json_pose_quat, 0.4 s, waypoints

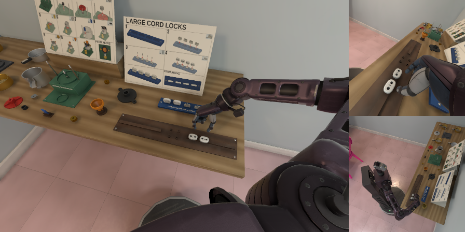R 352 -240 54, -29 22 -93, 59 80 0, 25, tips 13 13 105, 13 65 105, 6 37 62, -8 34 55, -18 33 50. Base. Head -22 54. Camera 117 -31 551, 54 -22 -81, -38 -93 0
{"arm": {"position": [0.352, -0.240, 0.054], "rotation": [0.176, -0.307, -0.933, -0.060], "gripper": 0.025, "thumb": [0.013, 0.013, 0.105], "index": [0.013, 0.065, 0.105], "middle": [0.006, 0.037, 0.062], "ring": [-0.008, 0.034, 0.055], "little": [-0.018, 0.033, 0.050]}, "base": [0.000, 0.000, 0.000], "head": [-0.389, 0.951]}

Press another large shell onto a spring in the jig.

{"arm": {"position": [0.323, -0.246, 0.044], "rotation": [0.302, -0.299, -0.900, -0.101]}}
